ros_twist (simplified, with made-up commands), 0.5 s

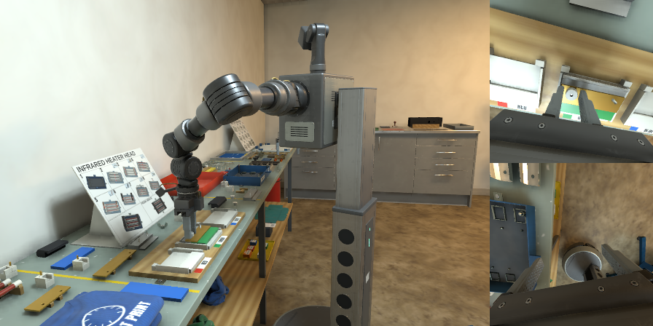R 411 -443 148, 0 0 -100, -75 -66 0, 110. L 217 595 56, 0 0 -100, 36 -93 0, 29. Base. Camera -497 1322 461, 56 -81 -18, -83 -56 -2

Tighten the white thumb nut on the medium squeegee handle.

right_twist: {linear: {x: 0.000, y: 0.000, z: 0.000}, angular: {x: 0.00, y: 0.00, z: 0.00}}
right_gripper: {position: 0.110}
left_twist: {linear: {x: -0.001, y: 0.001, z: 0.000}, angular: {x: 0.00, y: 0.01, z: 1.95}}
left_gripper: {position: 0.029}
cmd_vel: {linear: {x: 0.000, y: 0.000}, angular: {z: 0.000}}
